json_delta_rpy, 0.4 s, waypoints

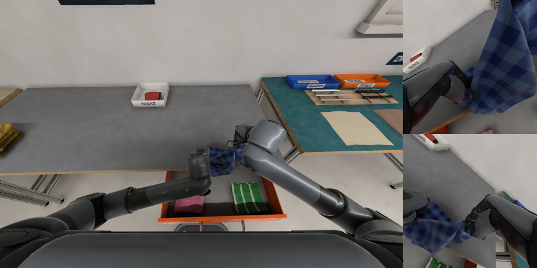R 439 -156 947, -1 -1 -100, 100 0 -1, 0, tips 16 38 123, 24 51 125, 6 51 124, -13 48 121. L 428 -27 817, 2 -13 -99, -100 -4 -1, 0, tips 16 -37 125, 24 -51 125, 6 -51 124, -13 -48 121. Base. Head 0 52. Camera 125 0 1420, 62 0 -79, 0 -100 0

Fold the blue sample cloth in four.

{"right": {"position": {"x": 0.8, "y": 0.0, "z": -0.1}, "thumb": {"thumb_x": 2.5, "thumb_y": 14.9, "thumb_z": -5.2}, "index": {"index_x": -1.0, "index_y": -10.2, "index_z": -4.1}, "middle": {"middle_x": 0.0, "middle_y": -4.6, "middle_z": -2.4}, "ring": {"ring_x": -0.4, "ring_y": -0.1, "ring_z": 0.0}}, "left": {"position": {"x": -0.3, "y": 1.9, "z": -0.4}, "rotation": {"roll": 0.3, "pitch": 0.4, "yaw": 0.0}, "thumb": {"thumb_x": 2.1, "thumb_y": -19.7, "thumb_z": -6.9}, "index": {"index_x": -1.0, "index_y": 11.3, "index_z": -4.5}, "middle": {"middle_x": 0.0, "middle_y": 3.9, "middle_z": -2.0}, "ring": {"ring_x": -0.5, "ring_y": -0.6, "ring_z": 0.0}}, "head": {"pan": 0.1, "tilt": 0.0}}
